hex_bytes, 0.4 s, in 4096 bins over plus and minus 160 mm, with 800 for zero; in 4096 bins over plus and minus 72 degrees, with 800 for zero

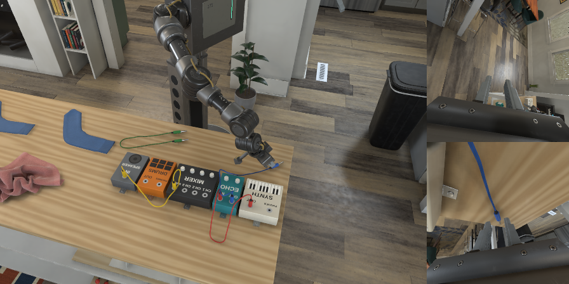R 230 1005 874, 49 83 27, -48 0 88, 28. L 613 669 1548, 39 64 -66, -33 -58 -75, 28. Base. Camera 1058, 0 71 70, 100 0 0

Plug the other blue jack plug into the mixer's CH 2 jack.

7F37F298D806805810BEC800800800800800800BDC800800800
